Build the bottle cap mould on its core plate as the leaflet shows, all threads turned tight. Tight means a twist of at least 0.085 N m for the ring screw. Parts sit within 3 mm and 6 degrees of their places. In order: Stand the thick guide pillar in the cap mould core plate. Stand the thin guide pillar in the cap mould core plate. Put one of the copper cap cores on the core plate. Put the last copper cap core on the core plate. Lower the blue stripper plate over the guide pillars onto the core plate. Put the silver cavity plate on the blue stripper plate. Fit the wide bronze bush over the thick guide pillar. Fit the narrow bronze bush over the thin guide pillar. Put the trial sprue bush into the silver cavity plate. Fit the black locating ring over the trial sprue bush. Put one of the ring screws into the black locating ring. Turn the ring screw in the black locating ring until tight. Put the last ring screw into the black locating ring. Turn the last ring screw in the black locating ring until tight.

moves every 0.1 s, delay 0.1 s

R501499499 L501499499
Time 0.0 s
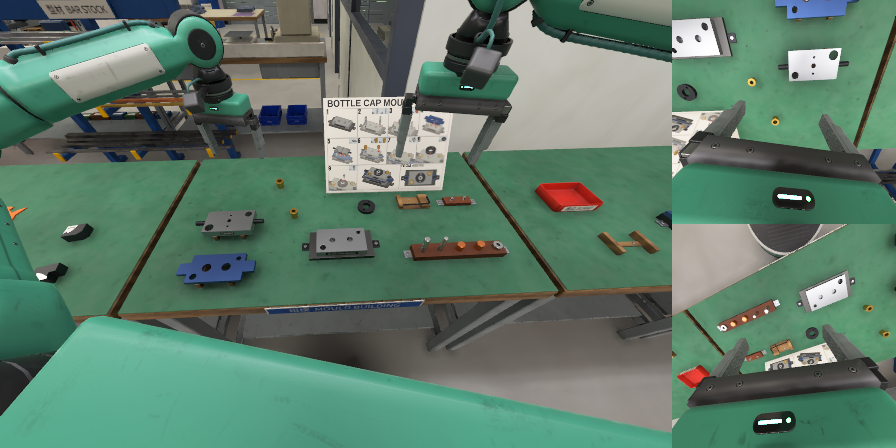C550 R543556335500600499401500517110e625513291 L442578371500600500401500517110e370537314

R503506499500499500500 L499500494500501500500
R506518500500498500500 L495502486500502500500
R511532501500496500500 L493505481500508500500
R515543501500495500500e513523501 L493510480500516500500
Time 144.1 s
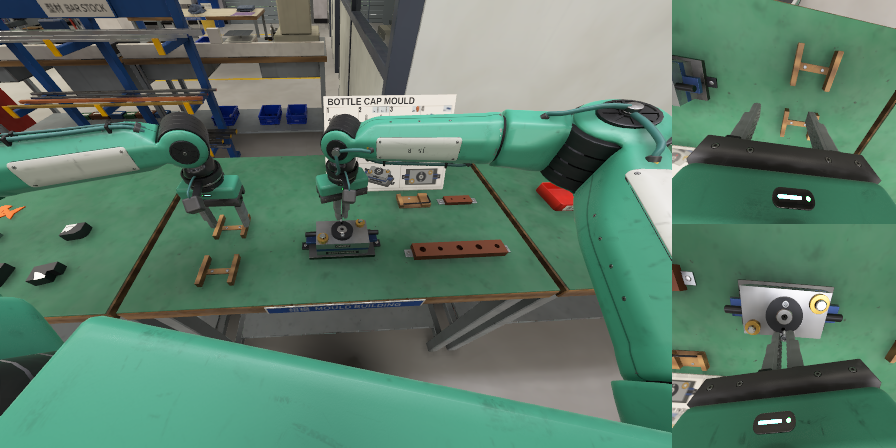C550 R505611350501600499405500470008e592542320 L437605338499600499400499495067e355546296

hold
hold
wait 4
R502499499
hold
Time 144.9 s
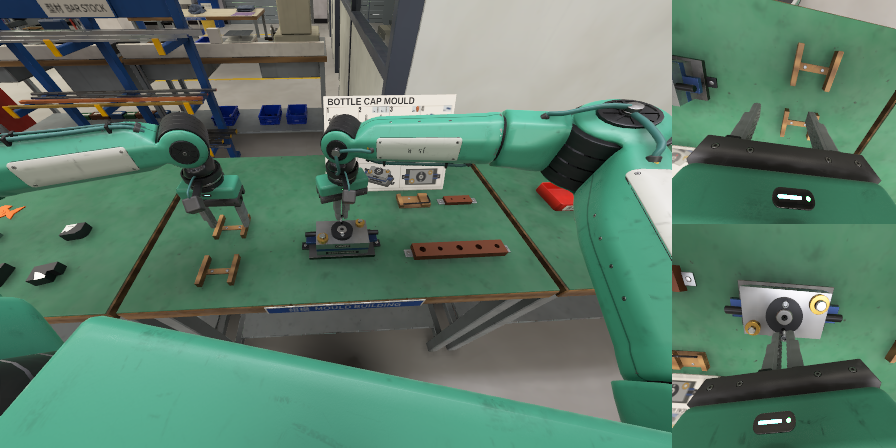C550 R504611350501600499405500470008e592542320 L437605338499600499400499495067e355546296

hold
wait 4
R501503499500499500500
R500506500
R500507500
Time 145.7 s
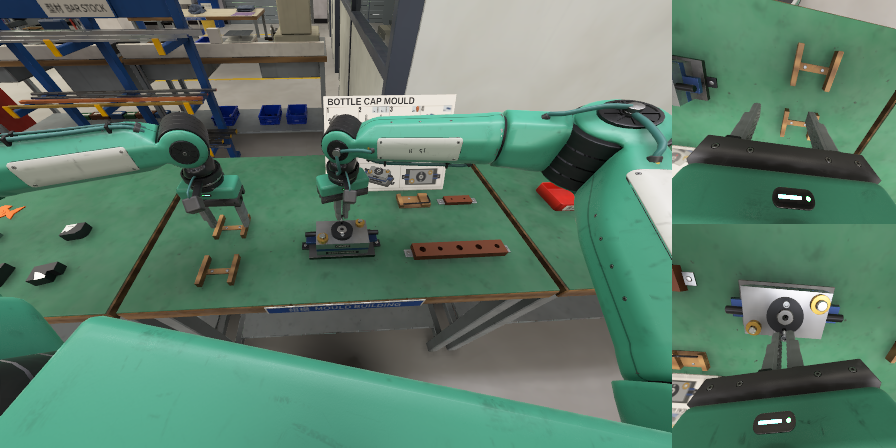C550 R505611350501600499405500469008e592543320 L437605338499600499400499495067e355546296

R501505499500500501500
R501504498
hold
hold
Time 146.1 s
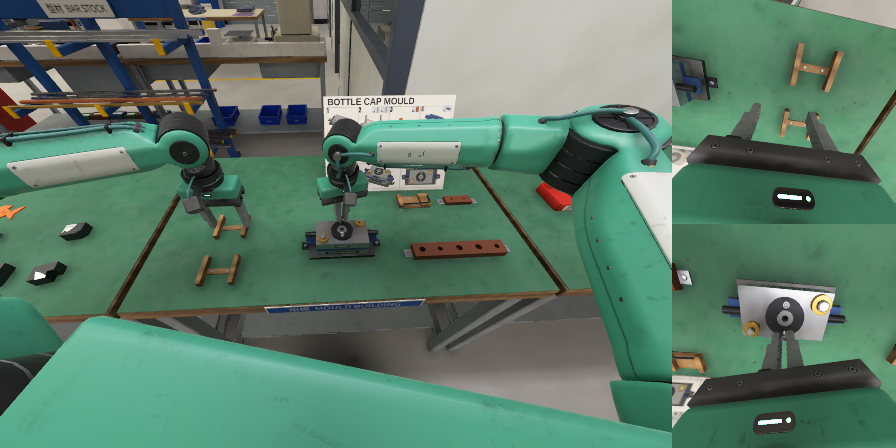C550 R505613350500600500405499469008e592544320 L437605338499600500400499495067e355546296

hold
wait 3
R501501499
R501499499
R501500499
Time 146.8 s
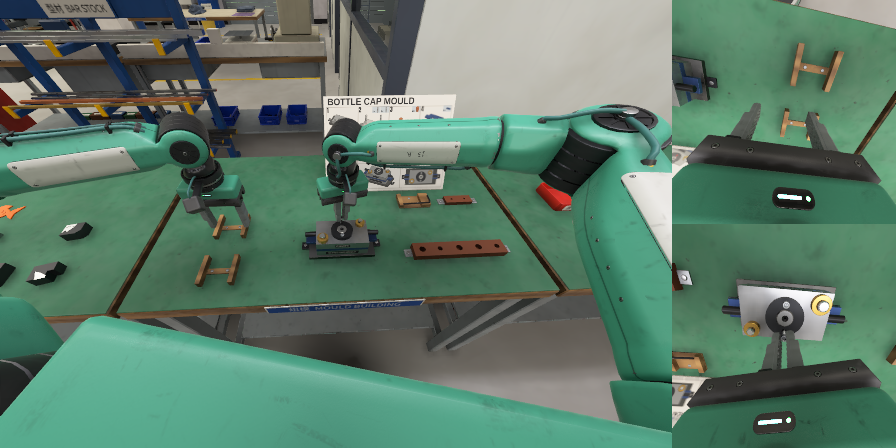C550 R505613350500600499405499469008e592544320 L437605338499600499400499495067e355546296

R501503499
hold
hold
hold
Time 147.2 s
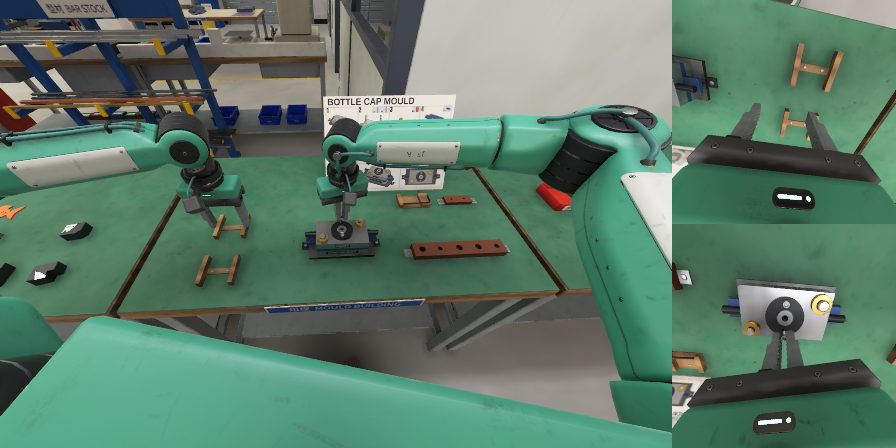C550 R505613350500600499405499469008e592544320 L437605338499600499400499495067e355546296

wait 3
R501500498
R501498497
R501500497
R501503497
R501503498
